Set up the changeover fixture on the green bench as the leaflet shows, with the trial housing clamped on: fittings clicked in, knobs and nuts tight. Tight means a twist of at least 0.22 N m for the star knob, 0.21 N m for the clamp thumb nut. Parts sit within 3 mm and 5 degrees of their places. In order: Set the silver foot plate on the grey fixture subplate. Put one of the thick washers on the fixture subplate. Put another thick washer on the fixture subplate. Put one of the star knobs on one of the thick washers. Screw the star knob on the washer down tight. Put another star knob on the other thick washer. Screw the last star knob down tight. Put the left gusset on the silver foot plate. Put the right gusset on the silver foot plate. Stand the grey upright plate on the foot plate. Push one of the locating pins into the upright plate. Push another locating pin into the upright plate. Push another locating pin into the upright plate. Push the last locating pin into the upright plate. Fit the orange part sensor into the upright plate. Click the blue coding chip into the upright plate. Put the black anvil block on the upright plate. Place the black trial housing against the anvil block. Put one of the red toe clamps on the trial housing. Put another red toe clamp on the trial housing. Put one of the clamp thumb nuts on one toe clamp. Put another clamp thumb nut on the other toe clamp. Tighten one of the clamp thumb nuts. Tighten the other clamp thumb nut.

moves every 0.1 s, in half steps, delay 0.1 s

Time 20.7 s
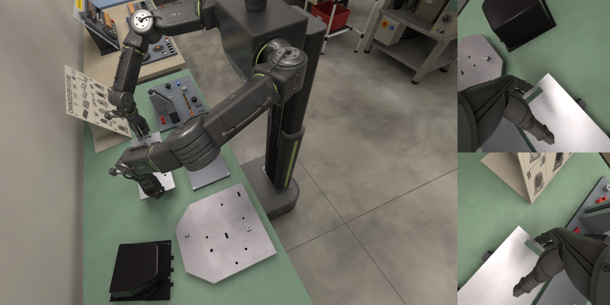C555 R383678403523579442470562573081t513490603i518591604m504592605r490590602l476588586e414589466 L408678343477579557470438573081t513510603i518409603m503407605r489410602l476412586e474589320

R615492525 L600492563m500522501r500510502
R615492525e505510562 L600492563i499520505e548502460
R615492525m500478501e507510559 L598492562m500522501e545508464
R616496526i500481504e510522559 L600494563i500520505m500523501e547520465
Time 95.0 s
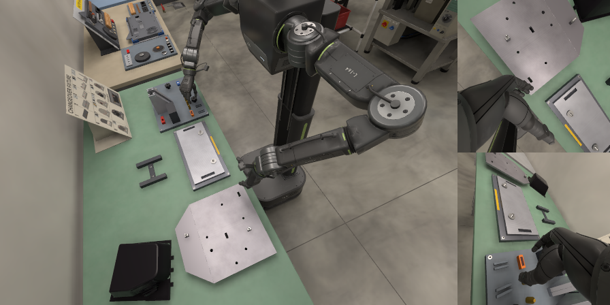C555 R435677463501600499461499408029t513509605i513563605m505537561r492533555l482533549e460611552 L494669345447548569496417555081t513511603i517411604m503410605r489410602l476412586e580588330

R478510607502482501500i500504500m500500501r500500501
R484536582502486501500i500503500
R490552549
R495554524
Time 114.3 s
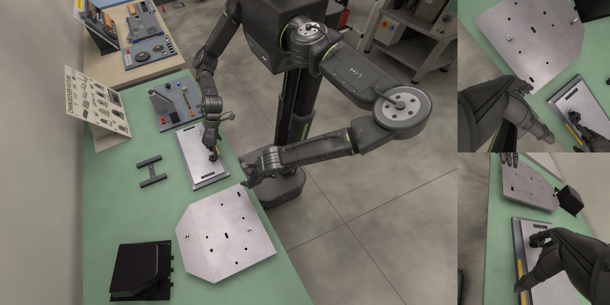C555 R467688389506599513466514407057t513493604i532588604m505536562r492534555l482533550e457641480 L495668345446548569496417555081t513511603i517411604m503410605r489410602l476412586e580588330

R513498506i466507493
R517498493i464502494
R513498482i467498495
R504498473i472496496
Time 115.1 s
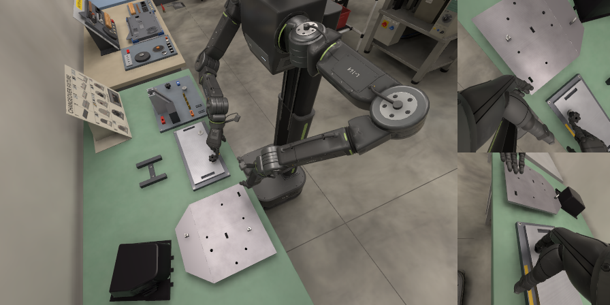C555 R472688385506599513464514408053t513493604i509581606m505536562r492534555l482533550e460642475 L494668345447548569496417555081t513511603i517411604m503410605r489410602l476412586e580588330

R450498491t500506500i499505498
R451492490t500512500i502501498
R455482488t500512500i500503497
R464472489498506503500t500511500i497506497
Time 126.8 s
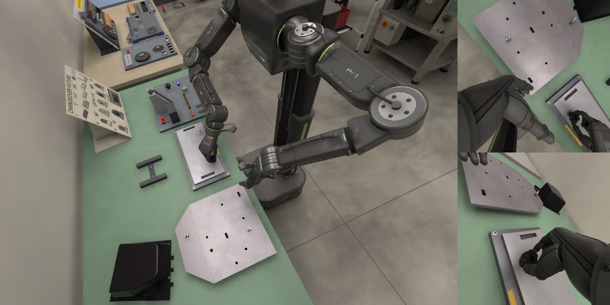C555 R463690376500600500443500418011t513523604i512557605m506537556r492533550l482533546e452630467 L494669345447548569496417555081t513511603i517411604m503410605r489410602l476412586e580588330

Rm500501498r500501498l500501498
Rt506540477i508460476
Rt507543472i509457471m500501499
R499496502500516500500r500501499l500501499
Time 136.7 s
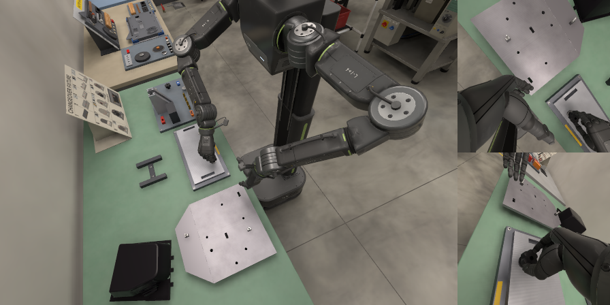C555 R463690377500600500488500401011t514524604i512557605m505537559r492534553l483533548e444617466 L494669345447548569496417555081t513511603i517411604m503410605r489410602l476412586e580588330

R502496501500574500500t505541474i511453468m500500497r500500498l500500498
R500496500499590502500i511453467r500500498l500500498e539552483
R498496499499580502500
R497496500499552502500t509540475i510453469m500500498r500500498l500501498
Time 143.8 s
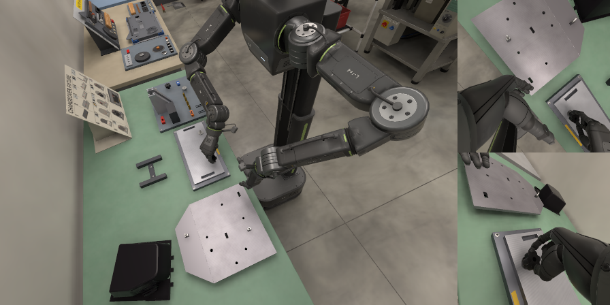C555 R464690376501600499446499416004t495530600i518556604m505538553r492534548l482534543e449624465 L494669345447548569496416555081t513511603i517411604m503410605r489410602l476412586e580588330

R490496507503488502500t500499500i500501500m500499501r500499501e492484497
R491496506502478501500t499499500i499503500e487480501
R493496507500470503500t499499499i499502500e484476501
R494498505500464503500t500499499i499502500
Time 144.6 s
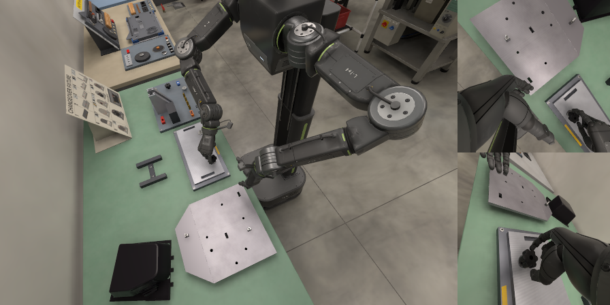C555 R463689377500600500468500405021t500518602i518567605m505537556r492533550l482533545e446619466 L493669345447548569496417555081t513511603i517411604m503410605r489410602l476412586e580588330

Ri497499500m500500504r500500502l500500502
Rt504500501i499495500r500500502l500500501
R502490504t502501500r499500502l500500502
R502472504i500495500
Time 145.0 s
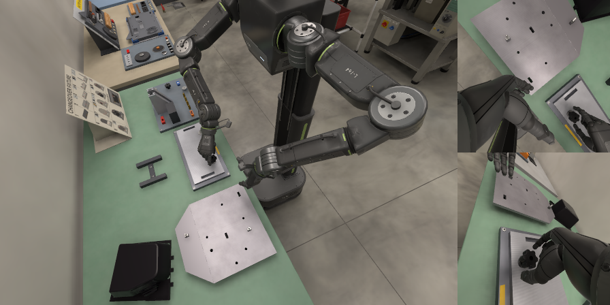C555 R463689376500600500473500404031t511511605i513572605m505537562r492533553l482533548e445618466 L494669345447548569496417555081t513511603i517411604m503410605r489410602l476412586e580588330

R499448509t501509499i500491500l500500501
R491428523500502500500t501500500i500499500
R479422547500506500500i499500500e462450544
R460434577500512500500e456454572
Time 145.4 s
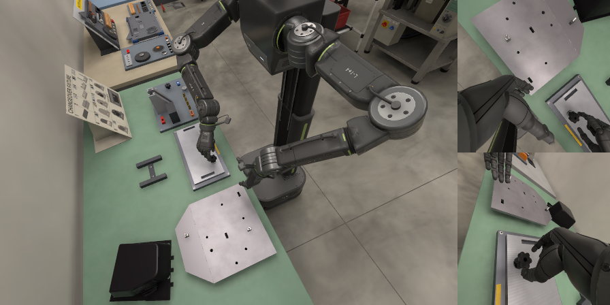C555 R462683377500600500473500404022t513516604i513565605m505537562r491533555l482533550e443615467 L494669345447548569496416555081t513511603i517411604m503410605r489410602l476412586e580588330

R447454602500516500500t500498500e457462595
R441468618500518500500
R436476624501518498500
R436480624501520498500
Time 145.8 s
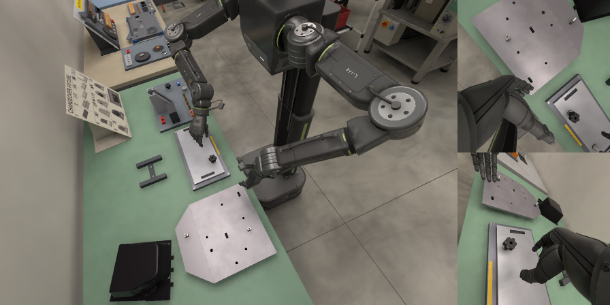C555 R455674392499600499466499406027t513512604i512567605m505537562r491533555l482533550e436608482 L494669345447548569496416555081t513511603i517411604m503410605r489410602l476412586e580588330

R435486626503520500500e489474622
R437490627502520501500e499476622
R437494627502520501500e506472622
R437498627501518498500
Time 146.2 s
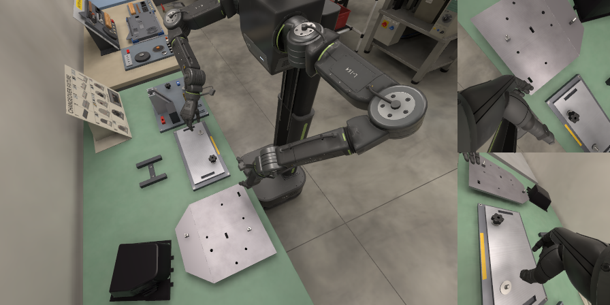C555 R444671412499600499455499411027t513512604i512567605m505537562r491533555l482533550e433605503 L494669345447548569496416555081t513511603i517411604m503410605r489410602l476412586e580588330

R435498626501518498500
R435500626501520498500
R435500626502520501500
R437500627500520500500e545472606
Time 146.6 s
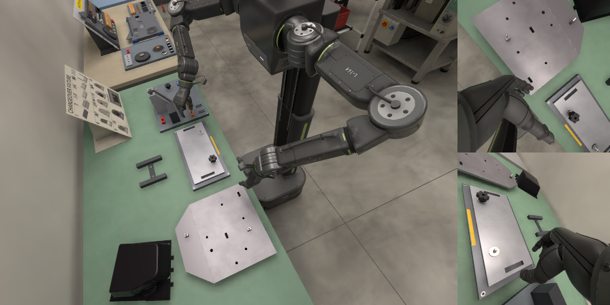C555 R433670432500600500446499416027t513512604i512567605m505537562r491533555l482533550e437601523 L494669345447548569496416555081t513511603i517411604m503410605r489410602l476412586e580588330

R437500627500518500500e548468595
R435500626500520500500
R436500624502520501500
R436498624502520501500
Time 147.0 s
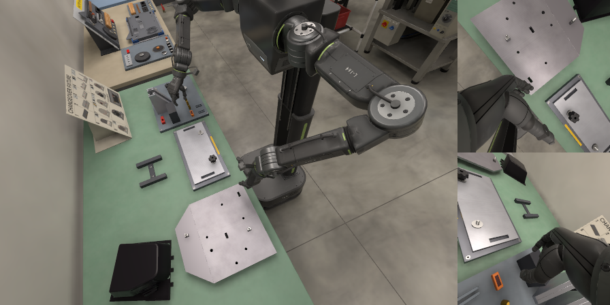C555 R422671453500600499437499422027t513512604i512567605m505537562r491533555l482533550e445596540 L494669345447548569496417555081t513511603i517411604m503410605r489410602l476412586e580588330

R436498624500518500500
R436500624500520500500
R436500624500520500500
R436502624502520501500
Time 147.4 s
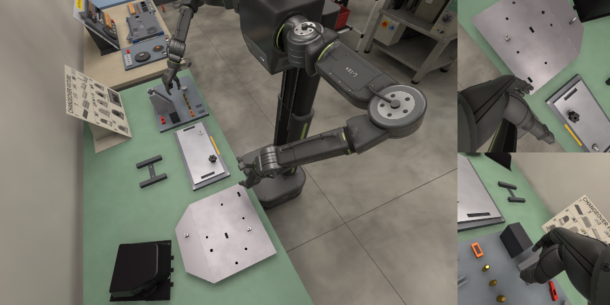C555 R411671473500600499429499430027t513512604i512567605m505537562r491533555l482533550e454593552 L494669345447548569496417555081t513511603i517411604m503410605r489410602l476412586e580588330

R436504624502520501500
R436508624500518500500
R436510624500518500500
R438512622500520500500e512494511
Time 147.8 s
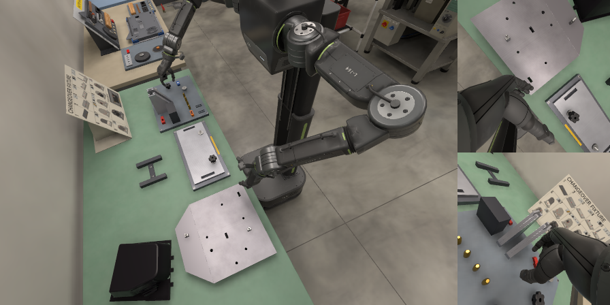C555 R400672493500600500421500438027t513512604i512567605m505537562r491533555l482533550e461592558 L493669345447548569496417555081t513511603i517411604m503410605r489410602l476412586e580588330

R441520615502518501500e503498502
R453540594502516501500e487502491
R466558569
R479564539502506501500
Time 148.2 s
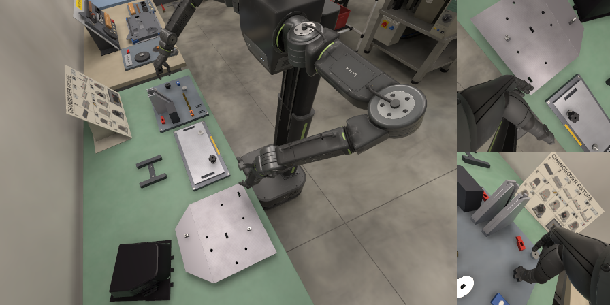C555 R390675512500600499416500446027t513512604i512567605m505537562r491533555l482533550e462591559 L493669345447548569496417555081t513511603i517411604m503410605r489410602l476412586e580588330

R492554519
R498534506
hold
hold
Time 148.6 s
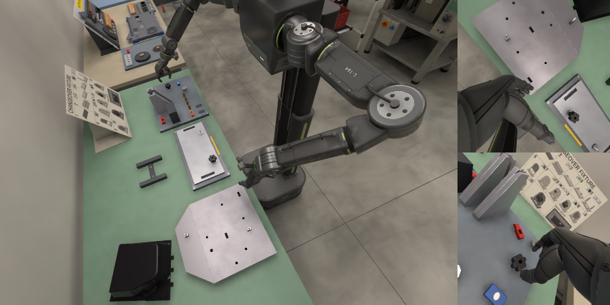C555 R387685517500600500414500449027t513512604i512567605m505537562r491533555l482533550e458594556 L493669345447549569496417555081t513511603i517411604m503410605r489410602l476412586e580588330

hold
hold
R503500500
hold
hold
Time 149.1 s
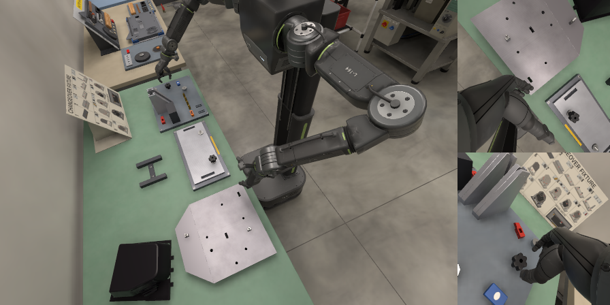C555 R387685517500600500414500449027t513512604i512567605m505537562r491533555l482533550e458594555 L493669345447548569496417555081t513511603i517411604m503410605r489410602l476412586e580588330

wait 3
R503498500
R504498498
hold
hold
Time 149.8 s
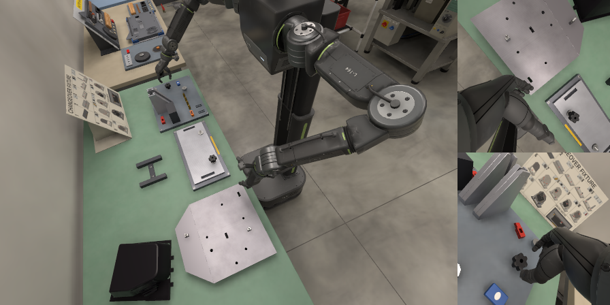C555 R388685517500600500414500449027t513512604i512567605m505537562r491533555l482533550e458594555 L493669345447548569496417555081t513511603i517411604m503410605r489410602l476412586e580588330

hold
R501512498
R501524496500502500500e494514491
R501534496e489526487
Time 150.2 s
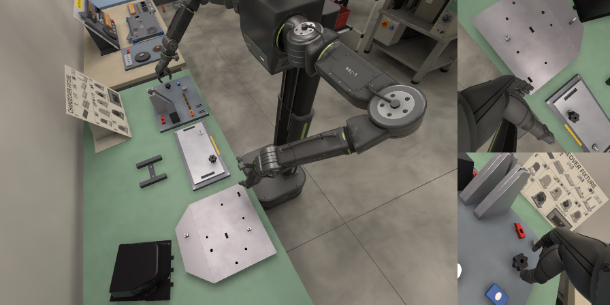C555 R388686517500600500414500449027t513512604i512567605m505537562r491533555l482533550e458594555 L493669345447548569496417555081t513511603i517411604m503410605r489410602l476412586e580588330

R501536496t500503500i501497500
R501534498t500505500i501495500
R503528500t500505500i501495500
R502518501t500504500i500495500
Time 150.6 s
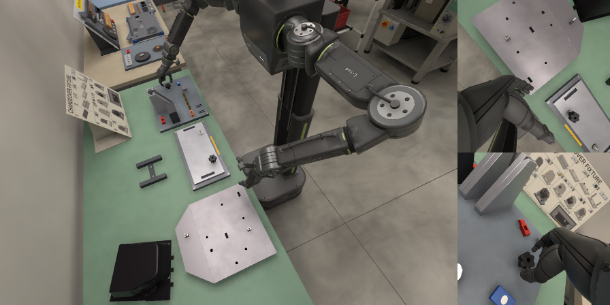C555 R388692516500600500414500449024t513514604i513564605m505537562r491533555l482533550e456598553 L493669345447549569496417555081t513511603i517411604m503410605r489410602l476412586e581588330

Rt500504500i500495500
Rt500504500i500495500
Rt500504500i500495500
Rt500501500i500498500
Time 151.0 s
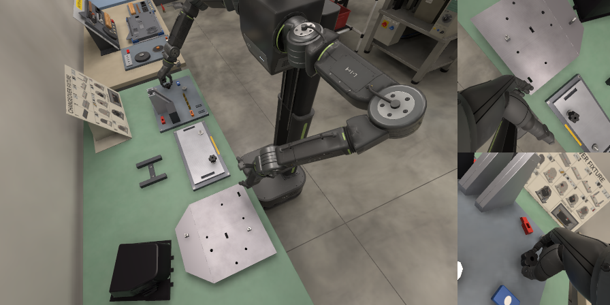C555 R388694516500600500414500449017t513519605i513559606m505537562r491533555l482533550e455599552 L493669345447548569496417555081t513511603i517411604m503410605r489410602l476412586e581588330

Rt500507499i500492498m500500499r500500499
Rt501514496i502485495m500500497r500500498l501500498
Rt501519495i502482494r500500497
R503490500m500500497
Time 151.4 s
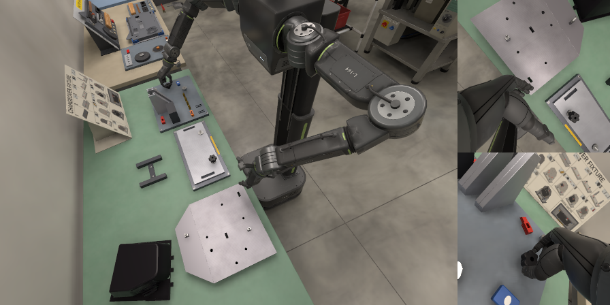C555 R388694516500600500414500449015t513520605i513557605m505537561r491533555l482533549e455599552 L493669345447548569496417555081t513511603i517411604m503410605r489410602l476412586e581588330

R503474500t501513497i502488497m500500497r500500498l501500498
R503450500t501509498i502491498r500500498
R505422496m500500497r500500498l500500498
R516416477500498500500r500500498l500500498
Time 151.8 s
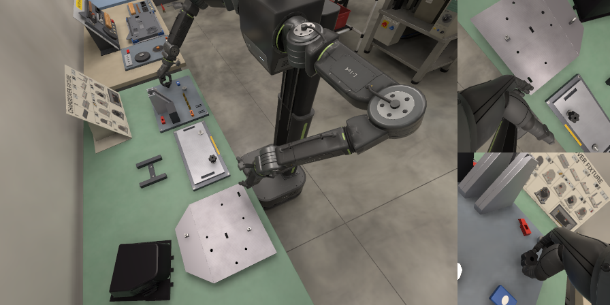C555 R387691516500600500414500449014t513520604i513557605m505537557r491533552l483533547e456597553 L493669345447548569496417555081t513511603i517411604m503410605r489410602l476412586e581588330

R535428444500494500500t500511497i501489497m500500498r500500498
R554452413500490500500t500513497i501487497m500500498r500501498l500501498
R565472391500488500500t501515496i502485496r500501498
R572486382498488499500t501517496i502483495m500501498
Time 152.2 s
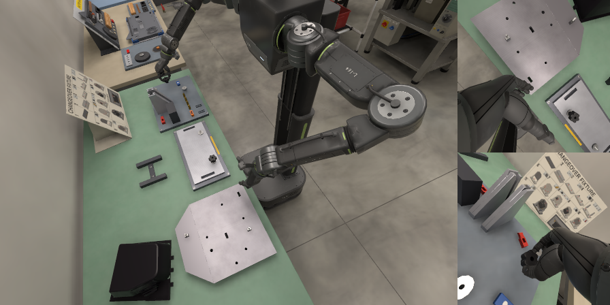C555 R392679509500600500415500447014t513520604i513557605m505537555r492533549l482533545e461594558 L494668345447548569496417555081t513511603i517411604m503410605r489410602l476412586e581588330

R572492377497486500500t502519495i503482494r500501499l500501499
R574494378497486500500t502521494i503480493r500501499e473512476
R574496378500486500500e464514467
R576496380500486500500r500501499e459518458
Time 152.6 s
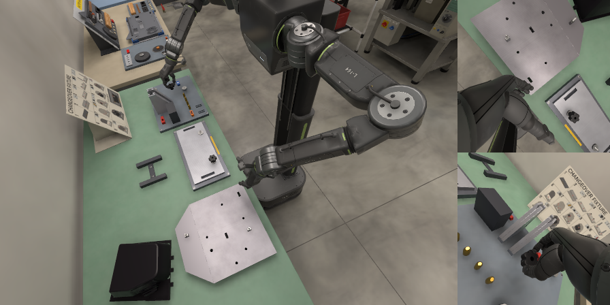C555 R403677489500600500419500441014t513521604i513556605m505538553r492535548l482535543e459595556 L493669345447548569496417555081t513511603i517411604m503410605r489410602l476412586e580588330

R575496377498486499500
R575496377498486499500
R574494378498486499500
R575494381498486499500
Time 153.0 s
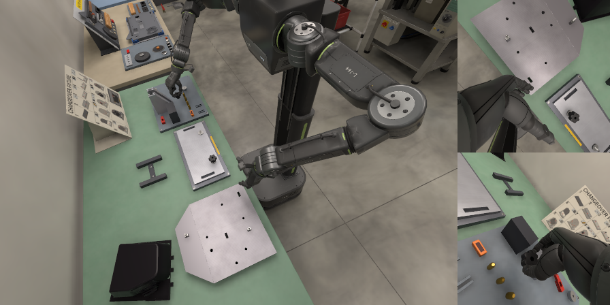C555 R416677468500600500424500435014t513521604i513556605m505538553r492535547l482535543e452599549 L493669345447549569496417555081t513511603i517411604m503410605r489410602l476412586e580588330

R574494378497486500500e450534418
R576496380499486502500e450534408
R574494378500486500500
R573494380500486500500
